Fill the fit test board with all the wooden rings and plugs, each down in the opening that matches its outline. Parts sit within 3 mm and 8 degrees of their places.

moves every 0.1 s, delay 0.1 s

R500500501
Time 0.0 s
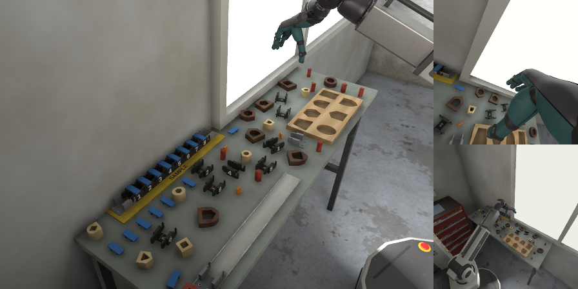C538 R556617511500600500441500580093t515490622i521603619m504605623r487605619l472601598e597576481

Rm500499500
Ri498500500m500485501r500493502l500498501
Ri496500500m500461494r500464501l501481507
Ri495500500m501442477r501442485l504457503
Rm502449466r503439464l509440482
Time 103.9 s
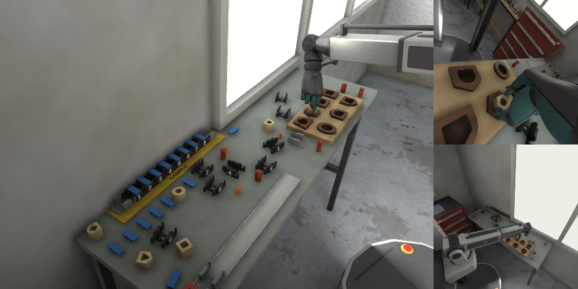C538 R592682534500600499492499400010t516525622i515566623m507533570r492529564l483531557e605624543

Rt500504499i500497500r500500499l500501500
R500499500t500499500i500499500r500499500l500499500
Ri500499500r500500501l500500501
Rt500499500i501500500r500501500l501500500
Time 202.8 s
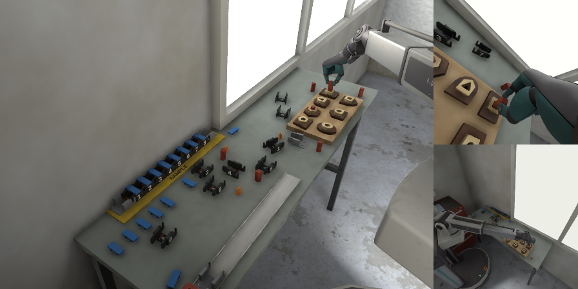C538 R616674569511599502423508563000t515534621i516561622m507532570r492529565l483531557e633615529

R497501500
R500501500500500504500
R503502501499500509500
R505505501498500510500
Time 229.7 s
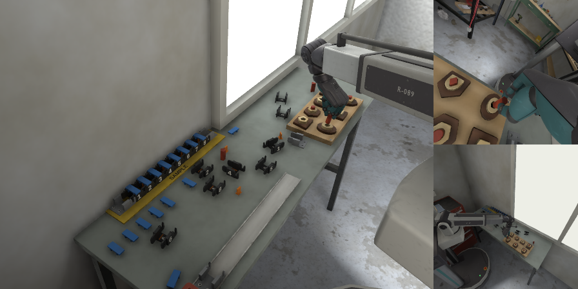C538 R600671506494599511577512437000t515535621i516561622m507532570r492528564l483531556e587612493

R500507502
R500504501
R501502499
R501501499499500499500
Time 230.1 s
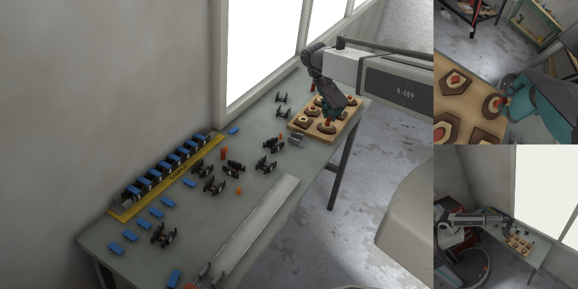C538 R600674507494599512578512438000t515535621i516561622m507532570r492528564l483531556e587614492

R500501501496500498500
R498502504492500496500
R498504505491500496500
R498508505493500497500
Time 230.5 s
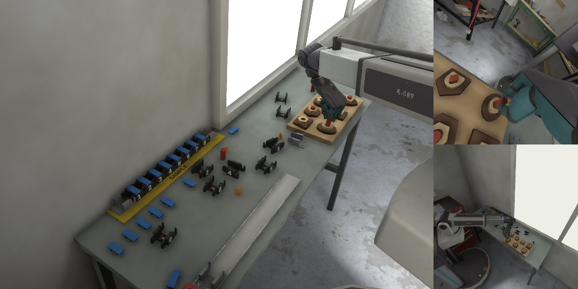C538 R600674507498600504578504438000t515535621i516561622m507532570r492528564l483531556e585616495

R499511503496500498500
R499513501
R500509500
hold
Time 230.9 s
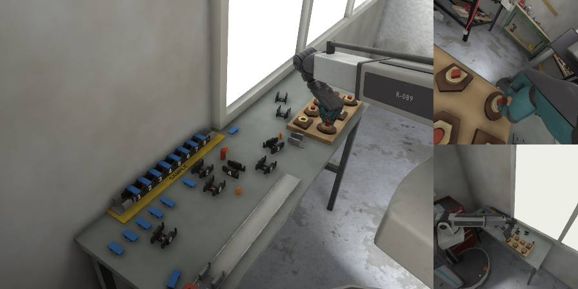C538 R599679507500600499578499438000t515535621i516561622m507532570r492528564l483531556e583621500

hold
hold
R500499501t501505498i501495499r500500499
Rt500499500i500499500r500500501
Ri500501500r499500500
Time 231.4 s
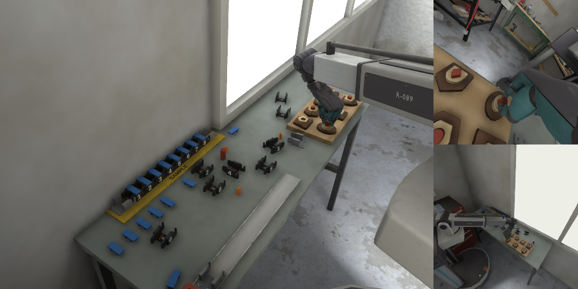C538 R599679507500600499578499438000t515535621i516562622m507532570r492528564l483531556e584622500

Rr500500499
Rt500499500i500501500r500500499
Ri500501500
Rt500498500i500502500
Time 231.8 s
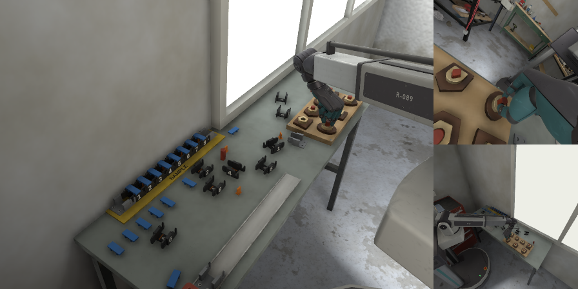C538 R599679507500600499578499438000t515533622i516563622m507532570r492528565l483531556e584621500

hold
Rt500496500i499503500m500500504r500500503l500500503
R499498500t500495500i499504501m499501507r500500505l500500505
R499489500m499500509r499502508l499501510
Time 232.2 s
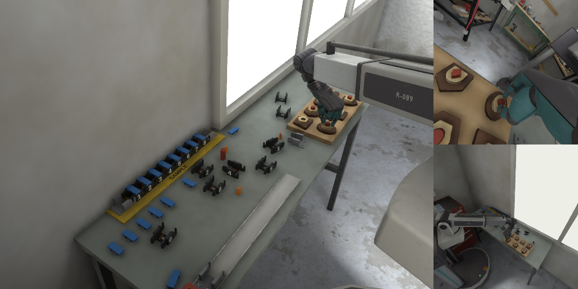C538 R599679507500600499578499438004t515530622i515565622m507532572r492528567l483531558e584621500

R500481501m499503509r499502507l499500506
R500485501r500501504
R500495500m500503506r500501503l500500505
Rm500501503r500501503l500501506
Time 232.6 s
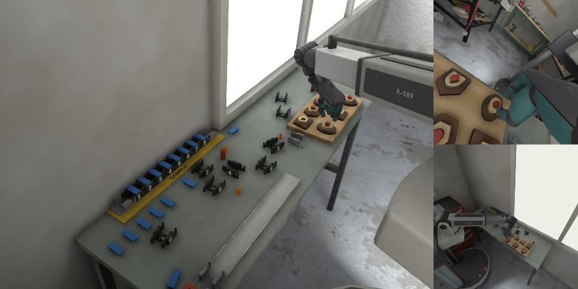C538 R599673507500600499578500438010t515527622i515568623m506535582r492530574l482531565e584617500

Rm500501503l500502505
Rm500501502l500501501
Rt500496501i501506500m499502506
Rt500485503i503517500m498513520
Rt500473502i505528498m498536534l501500501
